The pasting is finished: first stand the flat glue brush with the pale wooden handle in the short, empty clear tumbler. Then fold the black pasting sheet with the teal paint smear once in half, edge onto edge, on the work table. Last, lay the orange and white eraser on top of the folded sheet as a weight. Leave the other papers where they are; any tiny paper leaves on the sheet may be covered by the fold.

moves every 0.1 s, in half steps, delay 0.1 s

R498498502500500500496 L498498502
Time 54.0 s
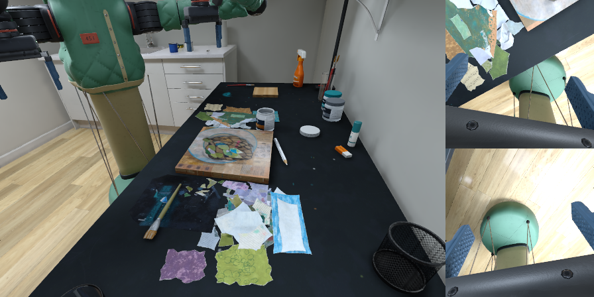C532 R373537388500600500414500448110e248497375 L482526463500600500414500448110e541488573

R508504500498502500500
R524512495496506499488
R544526487492512498500
R564538481488516497491
R577546478486520499500
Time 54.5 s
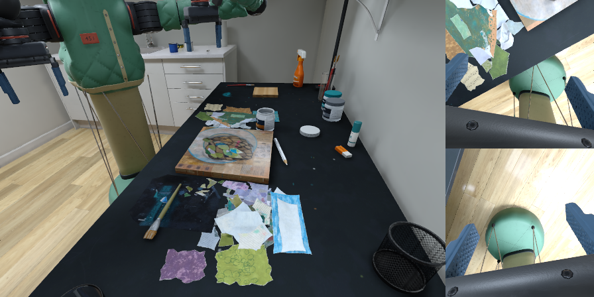C532 R384544384500600493410497457089e258499371 L482526463500600500414500448110e541488573

R581550477484522499491
R583550477484522497500
R581548477484522497491e588522481
R581550477482522496500e592520483
R581548477482520496491 L496496501
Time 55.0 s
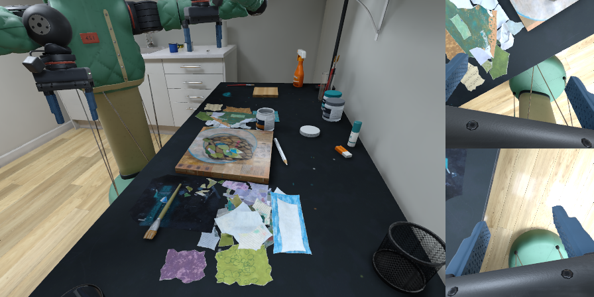C532 R408559377499598479403494478062e282505366 L482526463500600500414500448110e541488574

R583550475484520497500
R581548475484522497491
R581550475484522497500
R581548475484522497491
R581548475484522497500
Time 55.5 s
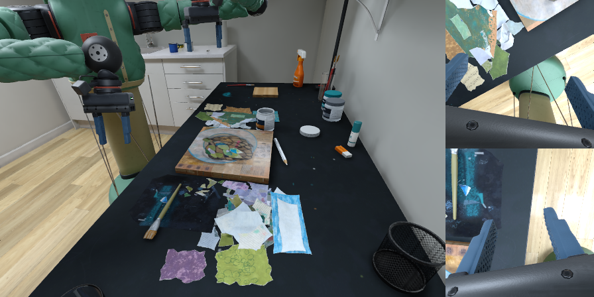C532 R429572371496594467400494497044e307512365 L482526463500600500414500448110e541488573

R581550477482522496491
R579548476482520496500
R581550475484522497494
R575552476486520497500
R562558481486516497500
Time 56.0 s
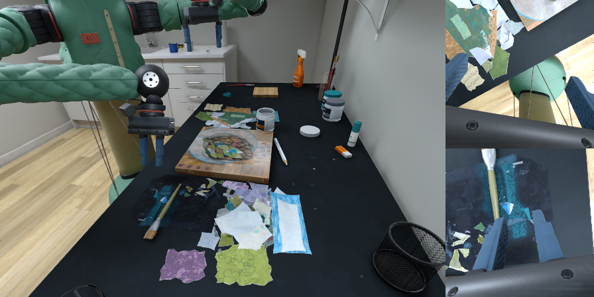C532 R451587364490589456402498518029e333519369 L483526463500600500414500448110e541488573

R544564487488512497500 L496496501
R526562492492508498500
R511554494
R504544499498502498497
R498524500500500498497
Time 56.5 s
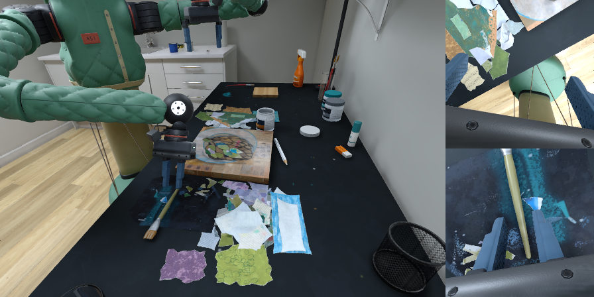C532 R459603362487586451403500525028e343527374 L482526463500600500414500448110e541488573

R498510502
hold
hold
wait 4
R496496501
R494494501
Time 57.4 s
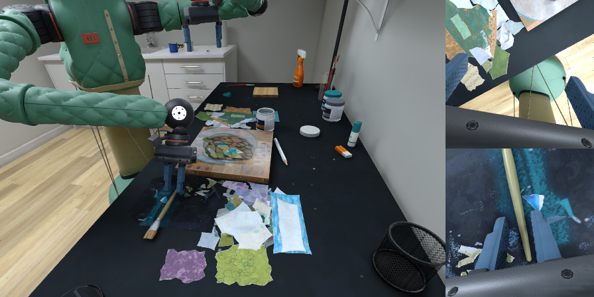C532 R459604362488587452403500525026e343528374 L482526463500600500414500448110e541488573

hold
hold
hold
R498498502500500500493
R498502502
R498506502
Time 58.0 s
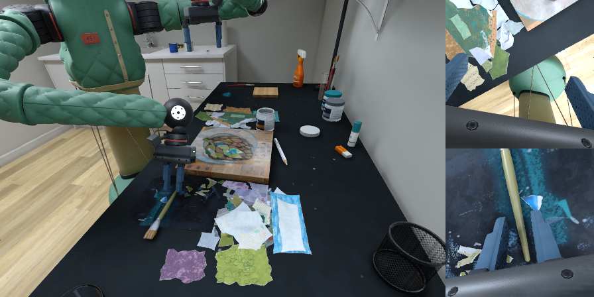C532 R459605362488587452403500525025e343528374 L482526463500600500414500448110e541488573

R500508502
R500508502
R498508502
R498508500
R498506500
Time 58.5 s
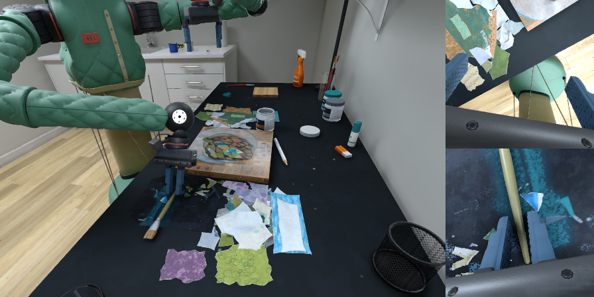C532 R459608362488587452403500525019e343530374 L482526463500600500414500448110e541488573

R498506502
R498496502
hold
hold
hold
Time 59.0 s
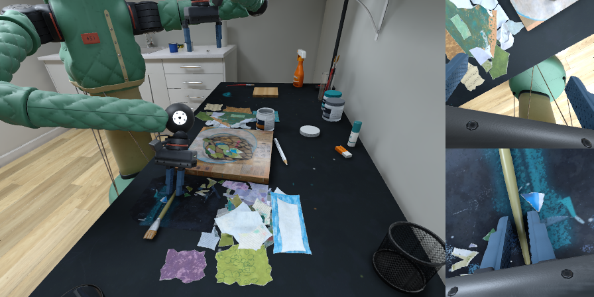C532 R459608362488587452403500525019e343530374 L482526463500600500414500448110e541488573

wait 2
R498494502
R498490502
hold
R498498500500500500481
hold
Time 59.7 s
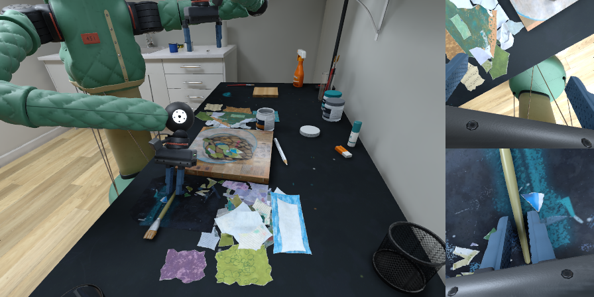C532 R459607362488587452403500525015e343529374 L482526463500600500414500448110e541488573

R498498502
hold
hold
hold
R498476502
R496452499
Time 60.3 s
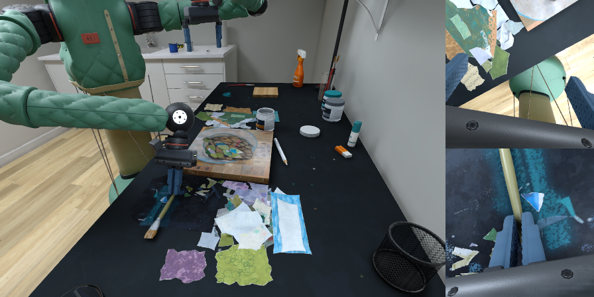C532 R459606362487587452403500525007e343528374 L482526463500600500414500448110e541488573

R494428490503502497500
R490414479510502492500
R486408462517502487500
R480420451524502483500
R478432440529502480500
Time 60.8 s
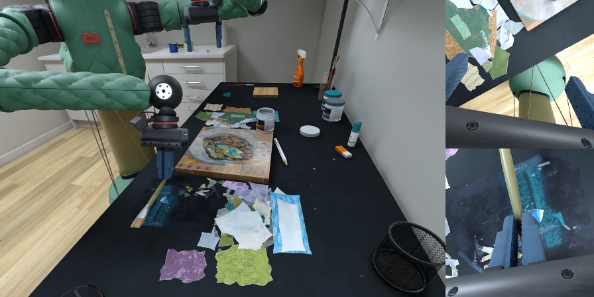C532 R456585355495593462404505526007e333519369 L482526463500600500414500448110e541488573

R479440436531502478500
R479444436529504478500
R479446438529504480500
R478446440529502480500
R477444436529502478500
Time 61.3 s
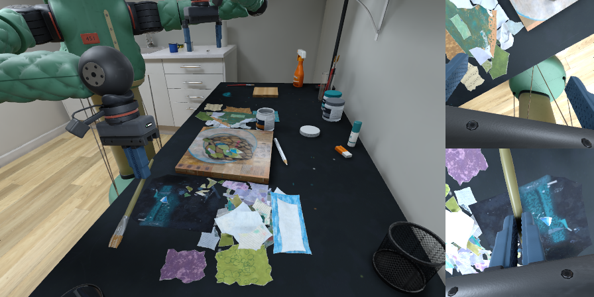C532 R451570337513599490407516532007e319518367 L482526463500600500414500448110e541488573

R477444438529502478500
R475442435529502478500
R479444438529504478500
R479442436531504478500
R479440438529502478500
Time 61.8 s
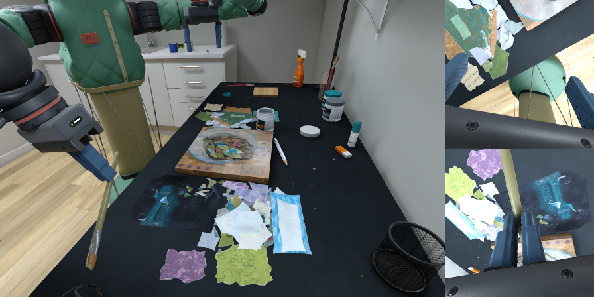C532 R445553317536591521412525541007e314519366 L482526463500600500414500448110e541488573

R477442438529502480500
R479458438527502481500
R481478445524502483500
R486506462515502489500
R492524480505502495500
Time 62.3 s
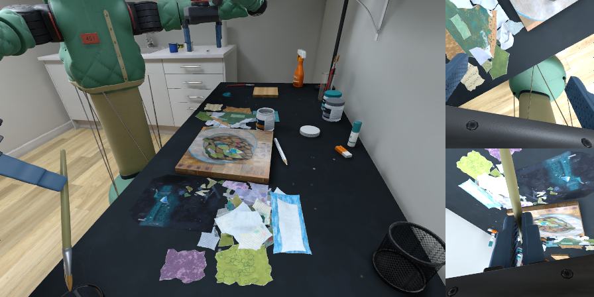C532 R441547303548579538417528548007e320519367 L482526463500600500414500448110e541488574

R499518496
R498504502
R495498503500500500500
hold
hold
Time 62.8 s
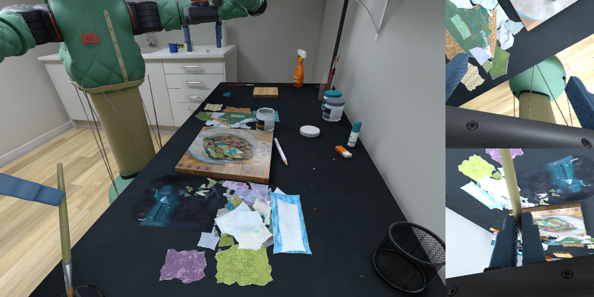C532 R441550303549579538417528549007e320521367 L482526463500600500414500448110e541488574

hold
hold
R500498502
hold
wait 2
R495512497
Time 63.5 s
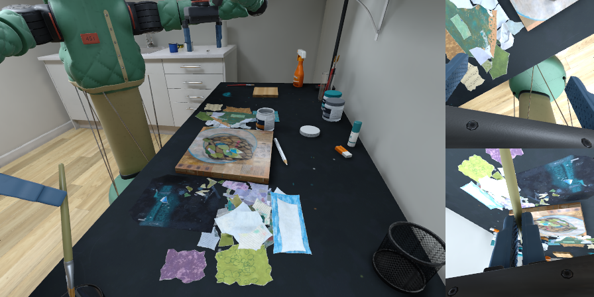C532 R441550303549579538417528548007e320521367 L482526463500600500414500448110e541488574

R496528491
R497548487
R496558483
R496560483
R497550485
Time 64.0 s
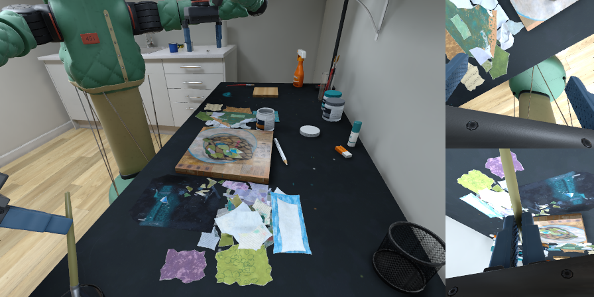C532 R441563298549578538417528548007e325525369 L482526463500600500414500448110e541488574

R496538491
R495528495
R497522497
R497518497
R496510499
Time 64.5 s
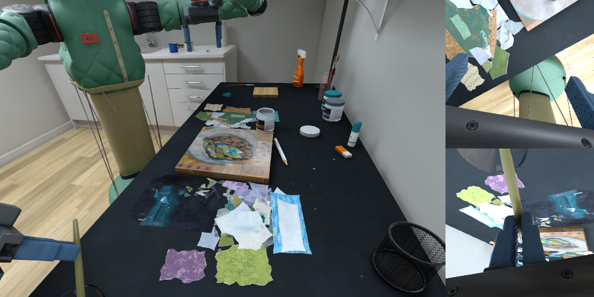C532 R441572296549579538417528549007e328528370 L482526463500600500414500448110e541488574

hold
R498496502
hold
R498496502500500500523 L496498499
L493508484496504499500
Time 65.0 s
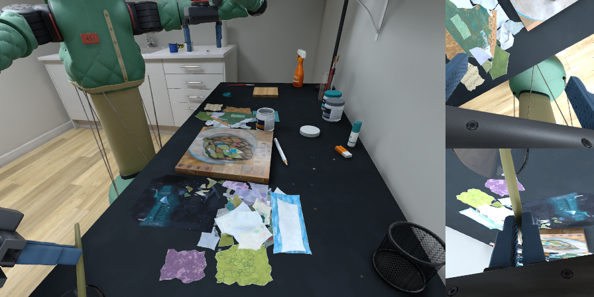C532 R441573296549579538417528549007e328528370 L482526463500600500414500448110e541488573

R494492501 L492520463492508498500
R485480495 L487536440488512497500
R478464489 L483546420484516497500
R482444496 L481552412482518496500
R493436515 L479554409480518498500e498524426
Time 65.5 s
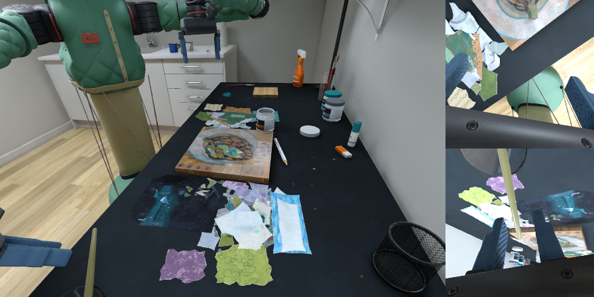C532 R438564295549579538417528549030e326525369 L479539443501599487408496461110e541492561

R512456546492496507500 L479554409480520498500
R528486568485492513500 L481552410480520496500
R534520569480488518500 L481554410480518496500
R528544557477488522500 L481554408478518497500
R527554553476486523500 L479554407478520497500
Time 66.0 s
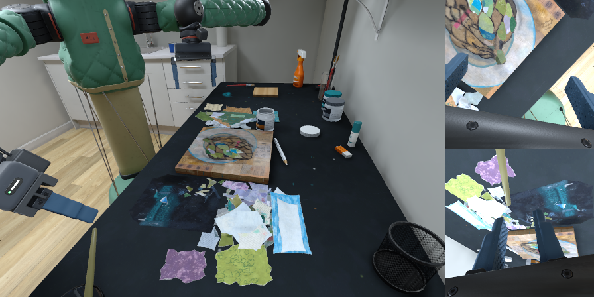C532 R446568311532591527409521536030e322523368 L474554417500595469402493479110e540500544

R525554555474486523532 L478556405480520496500e488536432
R523550552474486523500e543510511 L479552407480518496500
R523552554474486523540 L478552407479518495500
R525554553474486523540 L479552409480518496500
R526556551476486523540 L479552407480520498500
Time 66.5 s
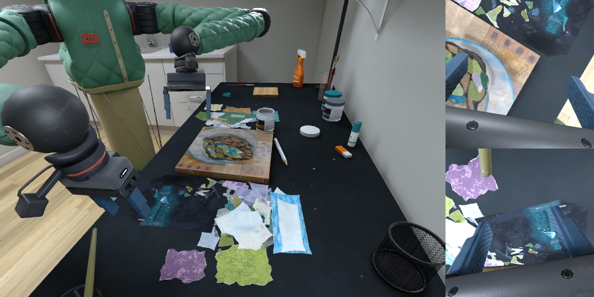C532 R454583325509599506402507520095e329524369 L469570391496589454400494498110e536510527

R518562541482490518500 L479554409480520498500
R512568529487494513503 L479554409479518495500e473546437
R504570517492496507500 L477554411480518496500e470542434
R500570508 L478558413480518498500
R498558502498498500500 L483562431484514499500
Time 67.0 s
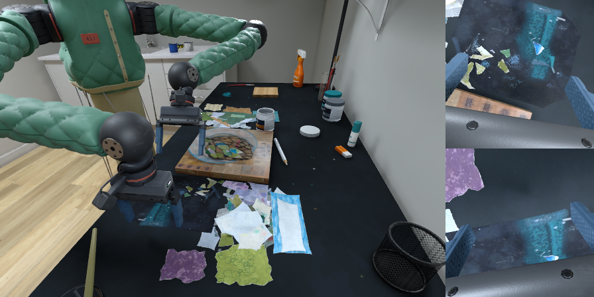C532 R456601330500600498401500515108e336530372 L464585369489580441401498515110e529522512

R497542503 L488566452488510497500
R497520503 L492568470492506498500
L496568483494504499500
L495554493
R498496500 L498544500
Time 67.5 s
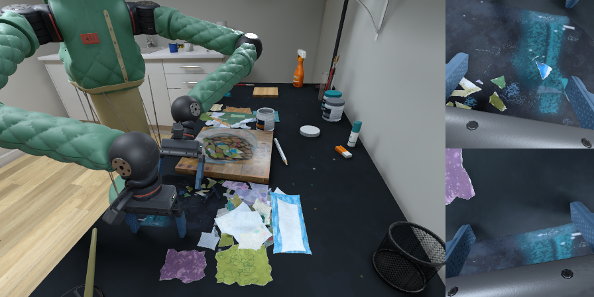C532 R456607330500600497401500514108e337532373 L463604361486577437402500521110e525533507

L498520500
hold
hold
hold
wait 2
L495494503
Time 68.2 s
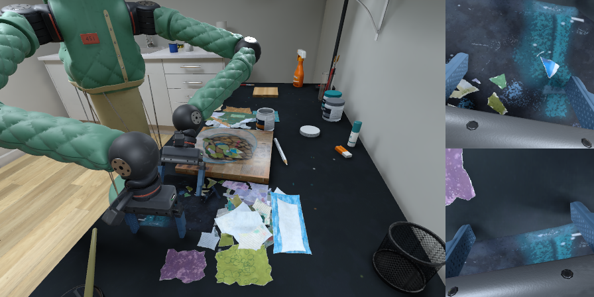C532 R456607330500600497401500514108e337532373 L463606361486576437402500521110e524534507

hold
hold
R496496501
hold
R498498502
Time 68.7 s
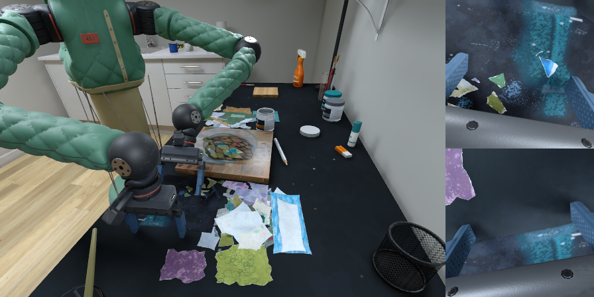C532 R456607330500600497401500514108e337532373 L463606361486576437402500521110e524534507

R498504502 L498504500
R498510502 L498510498
R497510503 L498510500
R499506506 L498504502
R499502512 L498500502
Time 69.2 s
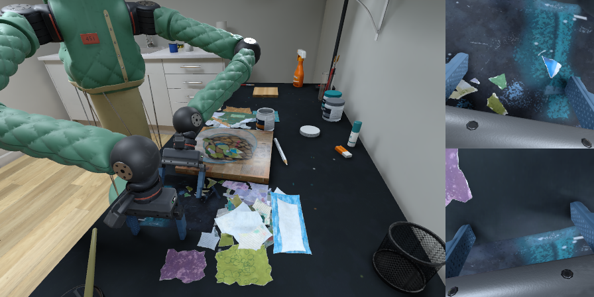C532 R456609330500600497401500514108e337533373 L463608361486576437402500521110e524535506

R502502521
R503502525
R503500525
R502500519
hold
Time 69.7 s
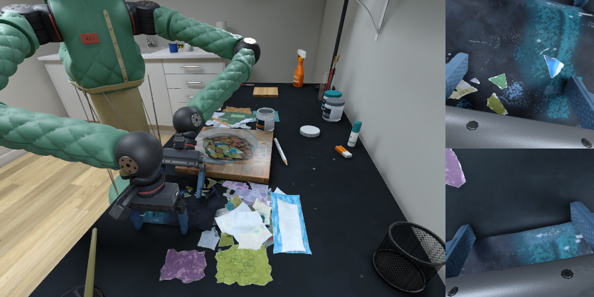C532 R457609335499600496401500514108e337534373 L463608361486576437402500521110e524535506

hold
R499500504
hold
R501490506506502499500 L498502502
R504478509513502497500 L497502503
R502466509517500496500
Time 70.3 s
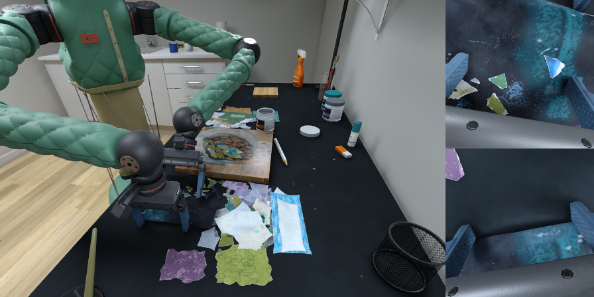C532 R458607336501600503401500515108e337534373 L463608361486576437402500521110e524535507

R500464510521500497500
R500466510523500497500
R501474513525500497500
R500478516529500496500
R502480521532500495500 L497502503
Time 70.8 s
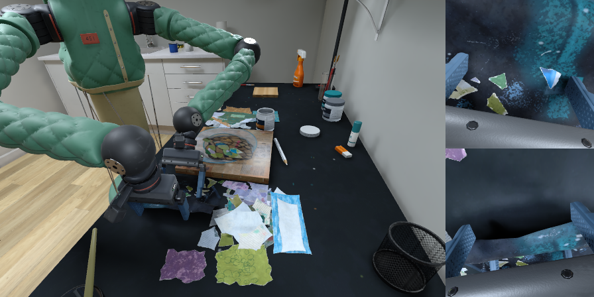C532 R458600340504596527401500515108e339534374 L463608361486576437402500521110e524535507

R503486523530500494500
R504492528528500496500 L497502503
R504502529523500497500 L499502506
R503504531521500497500
R504494536513500497500 L499502506
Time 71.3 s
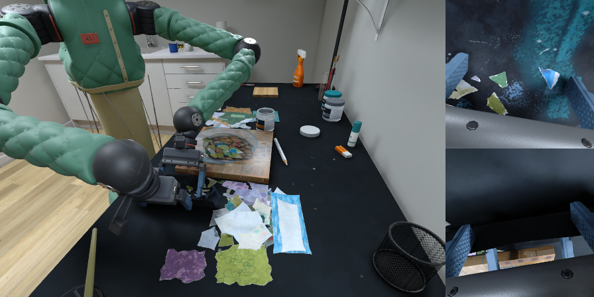C532 R460600347507587549401500515108e342539377 L463608362486576437402500521110e524535507

R505480540
R506476546 L497502505
R507482551 L499502506
R508492547 L499502506
R507500541 L499502506
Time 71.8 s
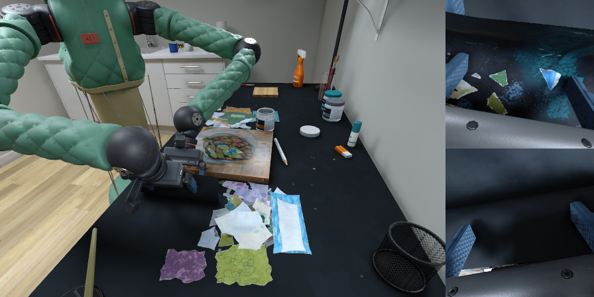C532 R463596359507587549401500515108e339541376 L463608362486576437402500521110e524535508

R503506531 L499502506
R501508523 L499502506
R500508510 L498502508
R499510504 L500502508
R498506502
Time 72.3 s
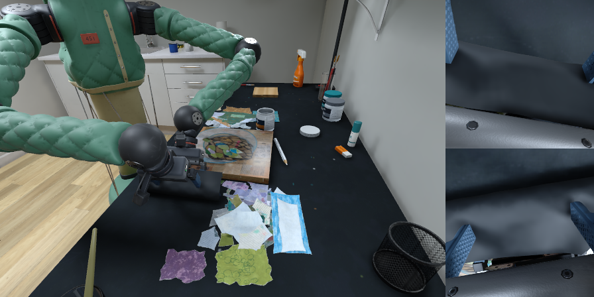C532 R464599363507587549401500515108e339543377 L463608364486576437402500521110e525535509

hold
L497502503
hold
hold
R496498501 L500498508
L500492516
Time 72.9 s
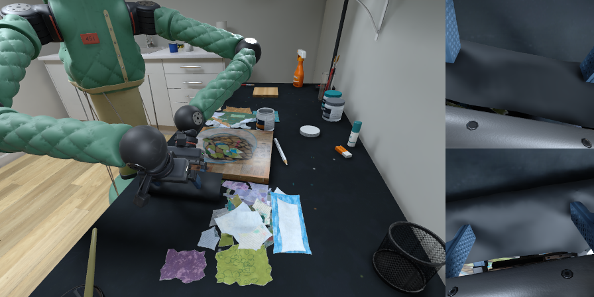C532 R464599363508587549401500515108e339543377 L463608364486576437402500521110e525535510

R497500505 L503484525
R499502512 L505478534
R500506516 L508476549502500498500
R500508518 L509472559504500499500
R502510521 L510470564504500499500
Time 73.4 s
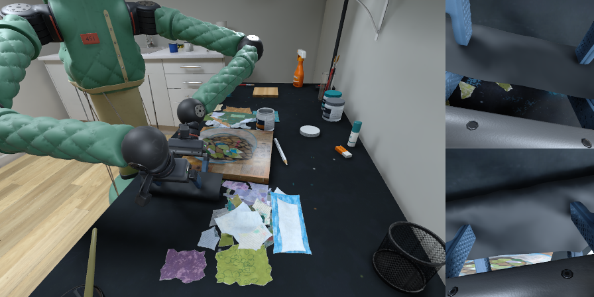C532 R464601366507587549401500515108e338544377 L465603373487577438402500521110e530532519

R502512521 L510470564504500499500
R503512523 L507474551
R503514523 L505474540
R502512521 L502484521
R502512521
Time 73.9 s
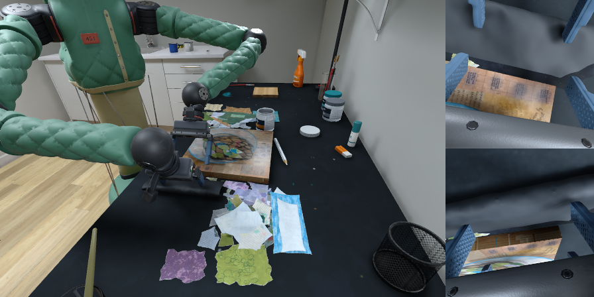C532 R465605372507587549401500515108e338547379 L469596387487578439402500521110e534527530

R500512518
R500510516
hold
hold
R498498502
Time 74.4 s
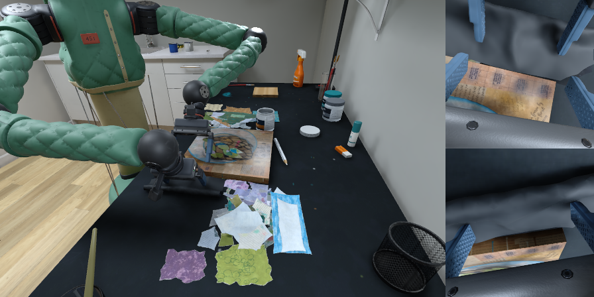C532 R466607375507587549401500515108e339549379 L469597387487579439402500521110e534527530

hold
R498498502
hold
hold
hold
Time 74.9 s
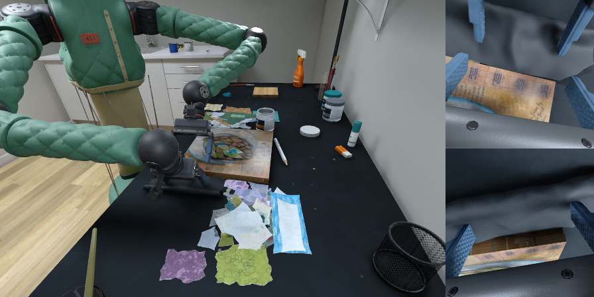C532 R466607375507587549401500515108e339549379 L468597387487579439402500521110e534527530

hold
hold
L493502484500500500480
L489508467500500500461
L487516458
L490524461500500500466
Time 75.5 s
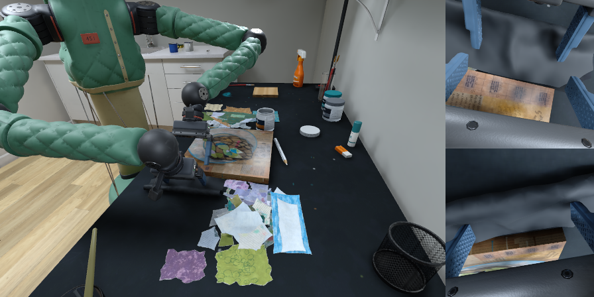C532 R466608375507587549401500515108e339549379 L467599381487579440402500521083e532529524

L492532474e484516462
L494534489
L497528497
R498496502 L498522500
R497488497494502501500 L498510500
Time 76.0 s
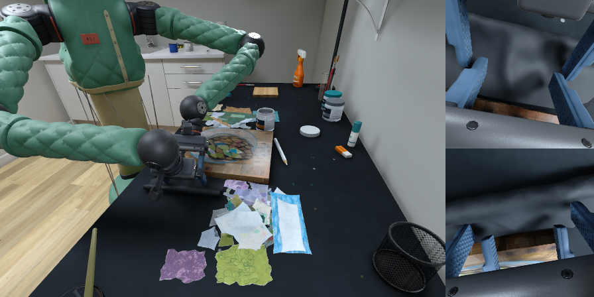C532 R466607375507587549401500515108e339549379 L466608377487579440402500521070e530533519

R496480491487504501500
R491470486481506502500
R483466482476506505500
R462464475474504505500
R443474471474502505500
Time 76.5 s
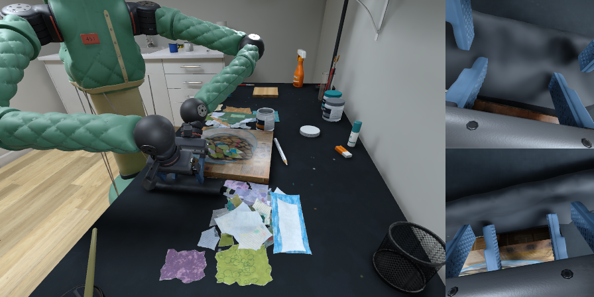C532 R463601372506594534402500519108e333541375 L466608377487578439402500521070e530533519

R448492474479500503500
R465514484485500503500 L496498501
R483526494493500503500
R494524499 L498500502
R498522502
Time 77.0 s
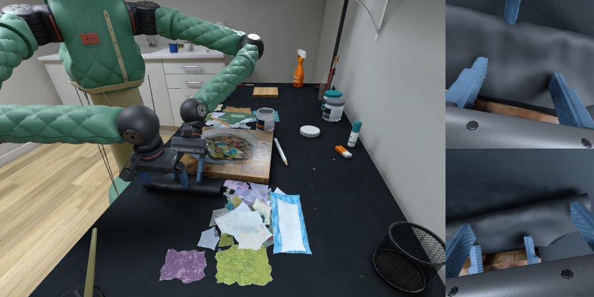C532 R454603367504598521402500519108e326540373 L466608377487578439402500521070e530533519

R498520502
R498514502
R498502502
R498482502
R500466500
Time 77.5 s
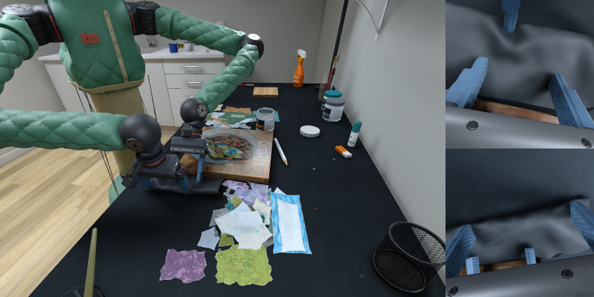C532 R454606367504598521402500519108e326541373 L466608377487578439402500521070e530533519

R517458498
R536462494
R562474489
R579488485
R570506489
